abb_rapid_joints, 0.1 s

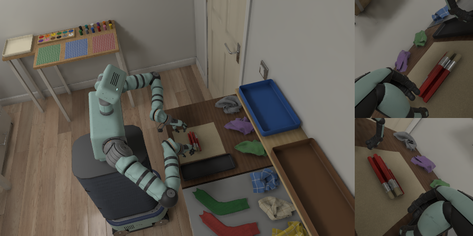R joints 55 64 -61 136 57 -89 97, 423 -147 839, 2 0 -100, 96 28 2, 24, tips 12 21 105, 18 58 105, 4 58 105. L joints 69 42 -81 129 49 -108 128, 429 42 823, 18 -3 -98, -97 17 -18, 24, tips 12 -21 104, 18 -58 105, 3 -58 106. Torso joints 201. Base. Camera 283 -1055 2262, 8 64 -76, 97 -22 -9
T_ROB_R: MoveAbsJ [54.8,63.6,-61.2,136.4,57.2,-89.3,97.2], vmax, fine, tool0;
T_ROB_R: g_MoveTo 24.5;
T_ROB_R: Set_thumb [12.4,20.9,104.7];
T_ROB_R: Set_index [17.6,57.9,105.5];
T_ROB_R: Set_middle [3.8,58.1,105.5];
T_ROB_L: MoveAbsJ [68.9,41.9,-81.0,129.0,48.6,-108.4,128.4], vmax, fine, tool0;
T_ROB_L: g_MoveTo 23.8;
T_ROB_L: Set_thumb [12.3,-21.1,104.5];
T_ROB_L: Set_index [17.7,-57.6,105.1];
T_ROB_L: Set_middle [3.0,-57.5,105.5];
Set_torso [200.8];
Set_base [0.0,0.0,0.0];

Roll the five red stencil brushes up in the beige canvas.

T_ROB_R: MoveAbsJ [54.0,60.4,-62.6,136.5,55.6,-93.1,100.8], vmax, fine, tool0;
T_ROB_R: g_MoveTo 24.4;
T_ROB_R: Set_thumb [12.3,21.1,104.7];
T_ROB_R: Set_index [17.7,58.3,105.5];
T_ROB_R: Set_middle [3.7,58.5,105.5];
T_ROB_L: MoveAbsJ [68.7,42.9,-80.9,129.9,50.5,-107.9,127.4], vmax, fine, tool0;
T_ROB_L: g_MoveTo 23.5;
T_ROB_L: Set_thumb [12.5,-21.0,104.5];
T_ROB_L: Set_index [17.7,-57.6,105.9];
T_ROB_L: Set_middle [3.0,-57.6,105.5];
